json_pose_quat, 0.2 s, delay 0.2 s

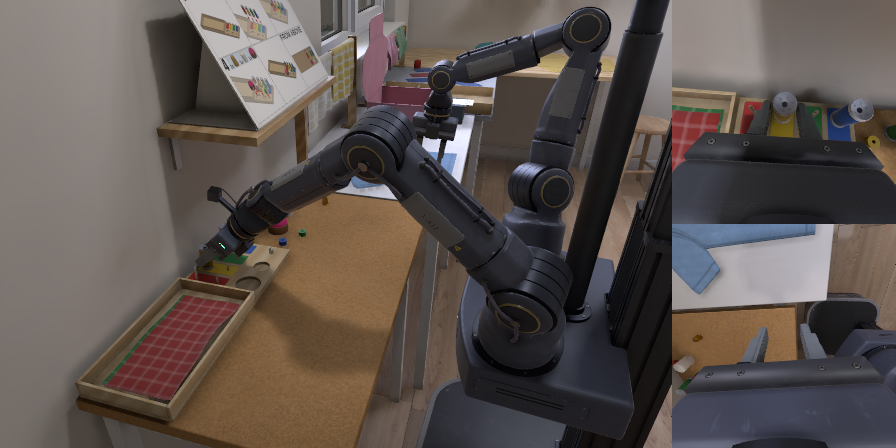R 344 -323 892, 9 0 -100, -99 -9 -9, 46. L 716 171 807, 73 6 -68, 8 -100 0, 36. Base. Camera 104 907 1405, 33 -80 -50, -93 -37 -1
{"right": {"position": [0.344, -0.323, 0.892], "rotation": [0.032, -0.737, 0.674, -0.032], "gripper": 0.046}, "left": {"position": [0.716, 0.171, 0.807], "rotation": [0.019, -0.917, -0.038, -0.397], "gripper": 0.036}, "base": [0.000, 0.000, 0.000]}

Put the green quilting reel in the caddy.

{"left": {"position": [0.701, 0.170, 0.821]}}
